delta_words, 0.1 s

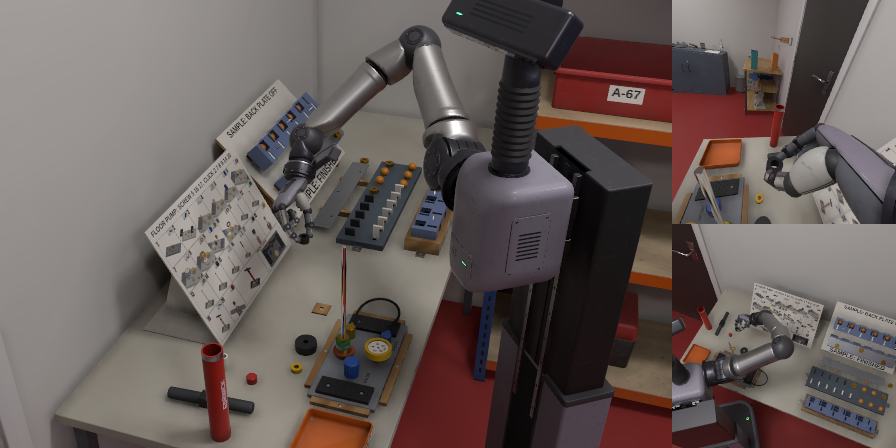R -63 835 1294, 38 79 -48, -79 1 -61, 7, tips 13 26 105, 13 53 105, 6 38 54, -8 36 48. Base. Camera 1126, 0 53 85, 100 0 0

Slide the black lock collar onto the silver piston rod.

R right 60 up 30 near 22 ccw 11 close 7t501508498i501494499m500500500r500500500 B500500500
